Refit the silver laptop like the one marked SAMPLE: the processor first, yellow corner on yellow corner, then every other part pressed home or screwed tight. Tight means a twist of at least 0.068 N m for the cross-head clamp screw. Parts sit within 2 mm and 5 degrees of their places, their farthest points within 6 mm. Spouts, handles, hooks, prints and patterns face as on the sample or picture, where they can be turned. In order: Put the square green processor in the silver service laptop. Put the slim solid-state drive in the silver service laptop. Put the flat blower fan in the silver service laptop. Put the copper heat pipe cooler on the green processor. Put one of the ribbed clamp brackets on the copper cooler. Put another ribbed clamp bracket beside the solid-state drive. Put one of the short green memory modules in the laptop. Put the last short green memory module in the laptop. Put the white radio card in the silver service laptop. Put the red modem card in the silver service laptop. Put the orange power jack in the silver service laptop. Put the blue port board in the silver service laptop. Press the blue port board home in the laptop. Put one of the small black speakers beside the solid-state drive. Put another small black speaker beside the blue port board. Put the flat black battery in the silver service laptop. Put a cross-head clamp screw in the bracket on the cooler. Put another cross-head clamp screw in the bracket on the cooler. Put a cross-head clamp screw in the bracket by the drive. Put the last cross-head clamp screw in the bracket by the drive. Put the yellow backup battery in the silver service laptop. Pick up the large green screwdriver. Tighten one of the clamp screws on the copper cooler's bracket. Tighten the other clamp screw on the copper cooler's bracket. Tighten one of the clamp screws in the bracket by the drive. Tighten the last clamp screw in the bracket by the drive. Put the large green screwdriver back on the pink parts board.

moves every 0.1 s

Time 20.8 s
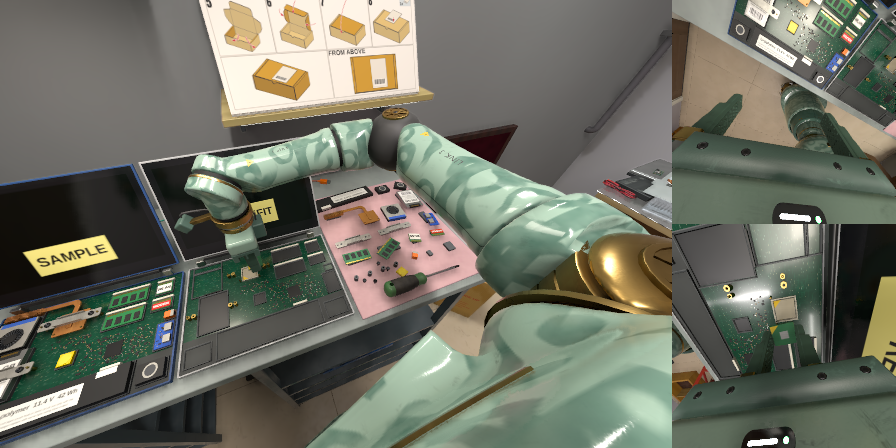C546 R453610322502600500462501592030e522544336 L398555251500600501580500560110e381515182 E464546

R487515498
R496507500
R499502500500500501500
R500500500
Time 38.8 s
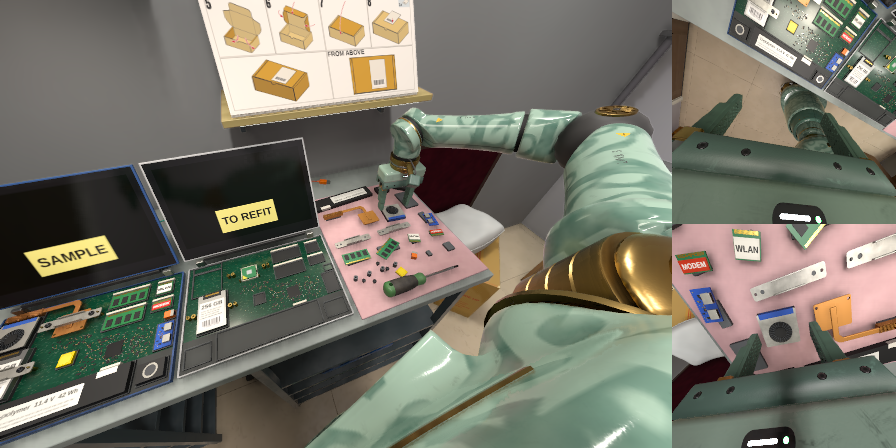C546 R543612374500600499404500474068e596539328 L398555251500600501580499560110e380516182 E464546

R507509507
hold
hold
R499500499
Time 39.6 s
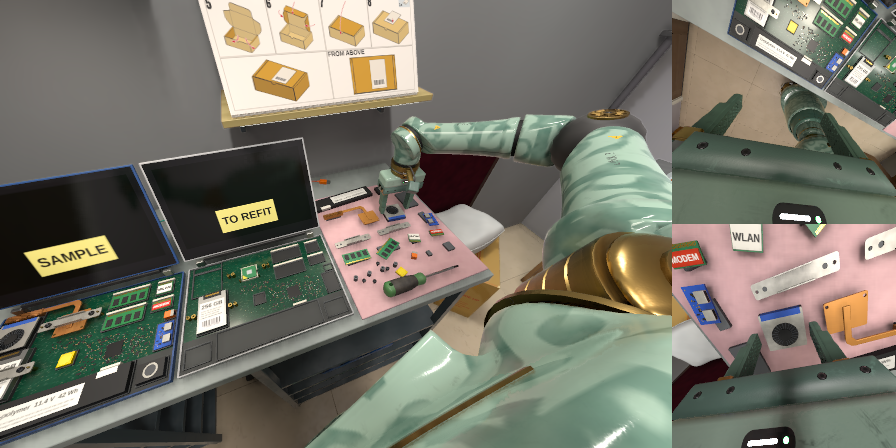C546 R544616375501600500404501473068e595541328 L398555251500600501580500560110e381516182 E464546

R499511500
R500507499
hold
hold
hold
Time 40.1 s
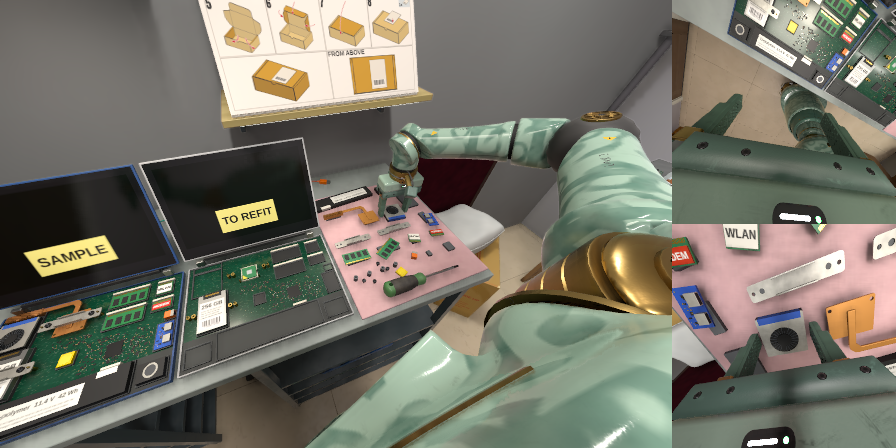C546 R544619375501600500404501473068e595541329 L398555251500600501580500560110e381516182 E464546

R500499500500500500479
hold
hold
hold
R500498500
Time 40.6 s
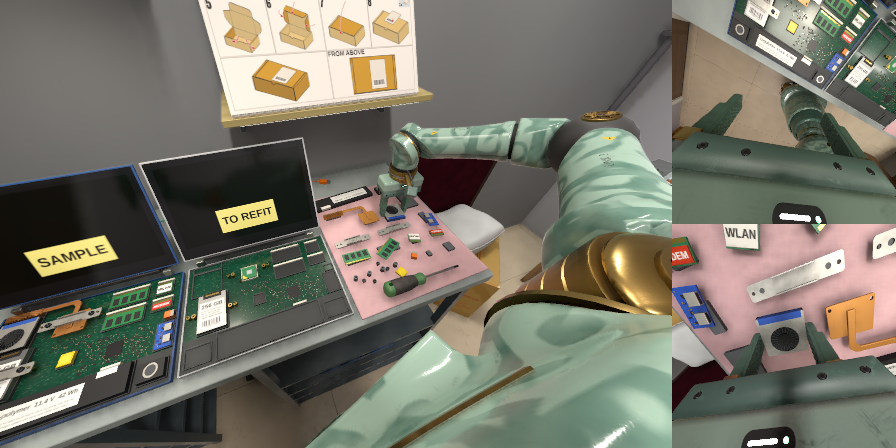C546 R544619375501600500404501473058e595541329 L398556251500600501580500560110e381516182 E464546

R501489500500499500500
R499479498500496500500
R487474487500488500500
R474475476500479500500
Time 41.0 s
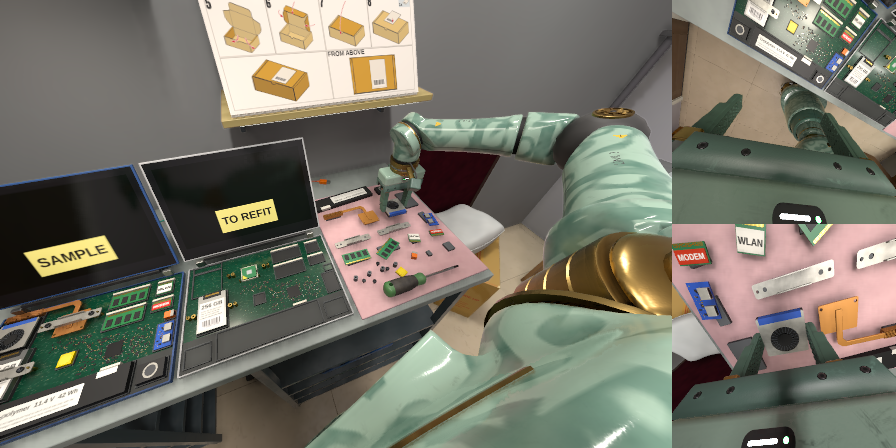C546 R542612373501600500406501465058e596540328 L398555251500600501580500560110e380516182 E464546

R464484468500470500500e490491507
R459494464499463500500e485491510
R459499463499460500500e480494512
R459500463500459500500e476494513
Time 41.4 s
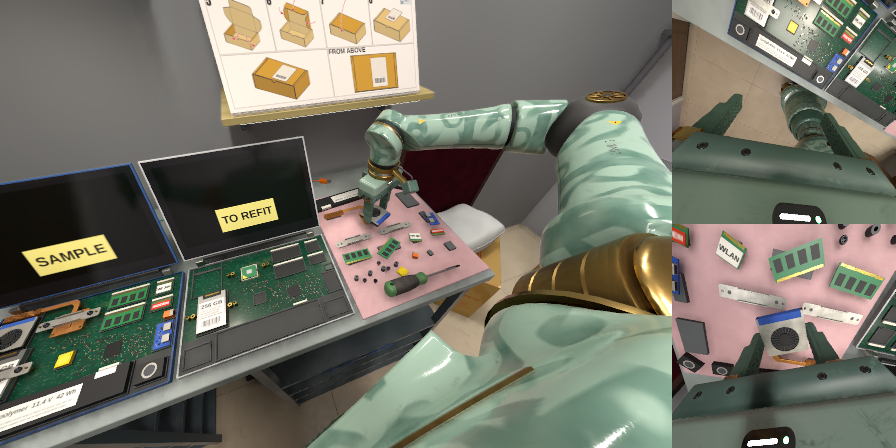C546 R525607357501600501437501423058e590536331 L398555251500600501580500560110e381515181 E464546

R457500465500459501500
R455500467499459501500
R453500472499459500500
R450500477499459500500
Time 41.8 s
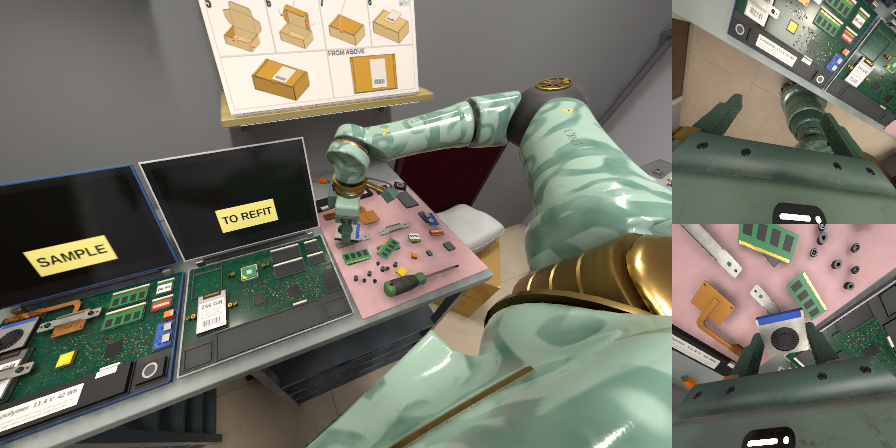C546 R505607344501600501494501400058e575533338 L398555251500600501580500560110e381516182 E464546

R448500479499459501500
R448500480500459501500
R448500481500460501500
R447499481500459501500
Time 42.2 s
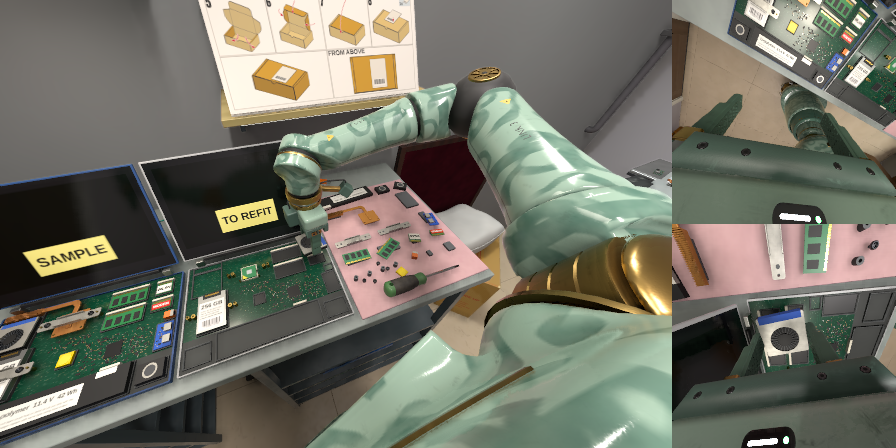C546 R483607335501600500554500416058e551531341 L398555251500600501580500560110e381515182 E464546

R448499482500459501500
R448500481500459500500
R449500481500460500500
R448500482500460500500
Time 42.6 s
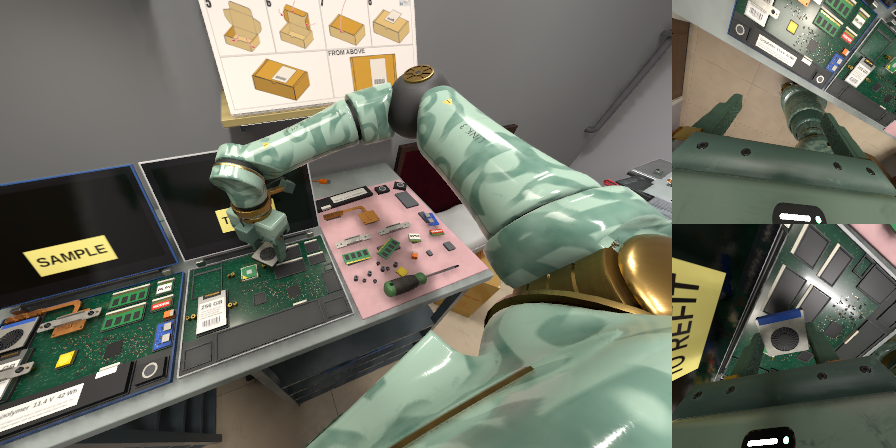C546 R460607326501600500593499463058e528530338 L398555251500600501580500560110e381515182 E464546

R447499482500460501500
R446500481500460501500
R447503481500467501500
R450507482500474501500
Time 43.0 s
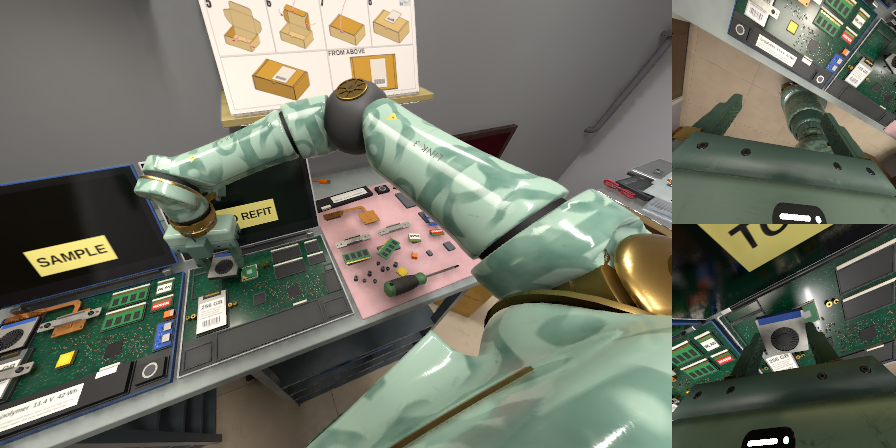C546 R437608318501600500598499520058e505532326 L398555251500600501580500560110e381515182 E464546

R466513488500485501500
R482517494500494501500
R494512500500498501500
R499504501
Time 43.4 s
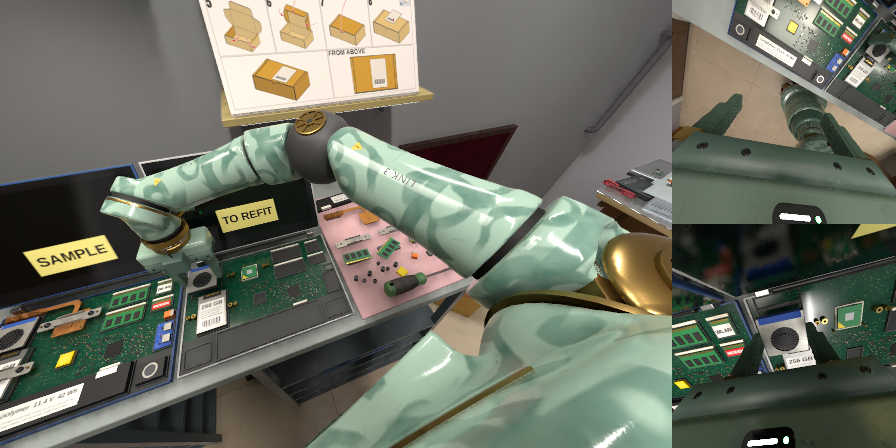C546 R427614314500600500594500535058e496538319 L398555251500600501580500560110e381516182 E464546

hold
hold
R501504500
R501508500
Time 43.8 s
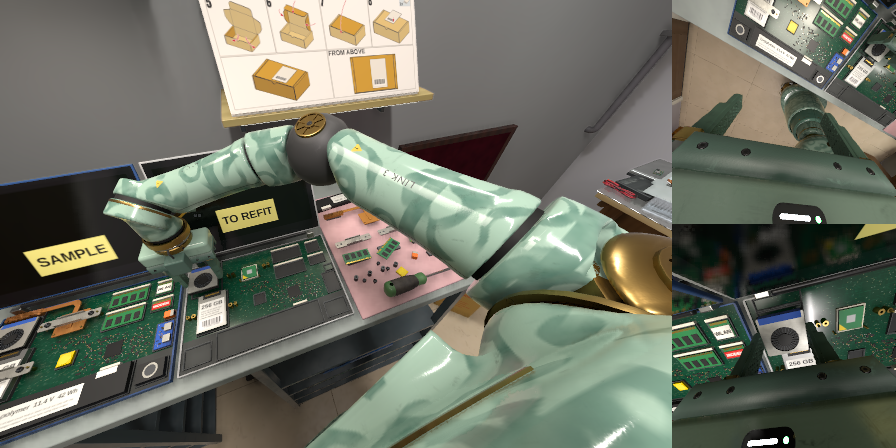C546 R427615315500600500594500535058e496538319 L398555251500600501580499560110e381516182 E464546

R501509500
R500506500
R500503500
hold
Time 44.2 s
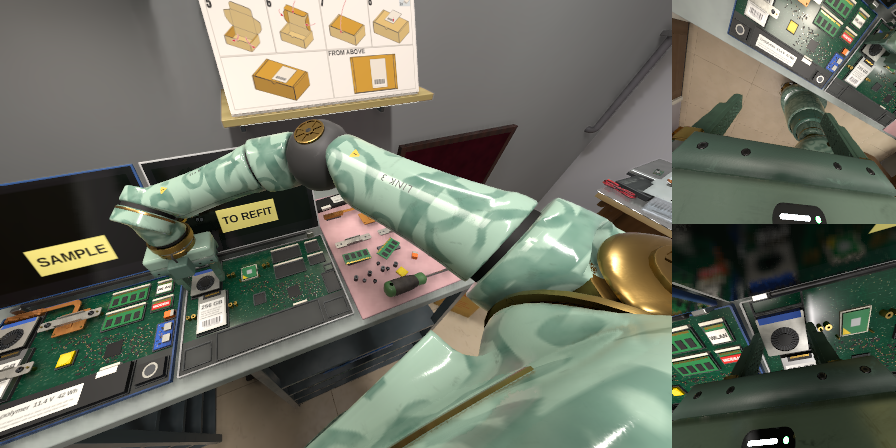C546 R427617315500600500594500535058e495540319 L398555251500600501580499560110e381516182 E464546

hold
R500500500501500500510
R501500500501500500504
R501500500
hold
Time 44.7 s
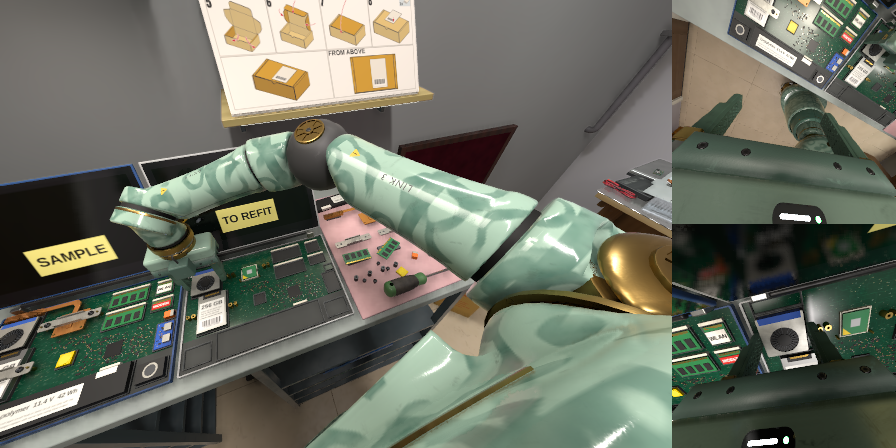C546 R427618315500600501594500535062e496540319 L398555251500600501580499560110e381516182 E464546

R500498500
R500494500
R500490500
R501492500
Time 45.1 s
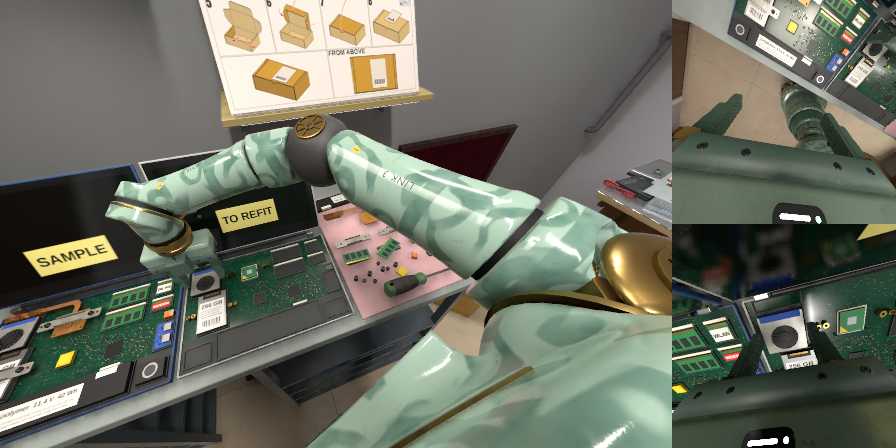C546 R427615315500600501594500535062e496539319 L398555251500600501580499560110e381516182 E464546

R501497499
hold
R500500499500500500460
R500500500500500500460
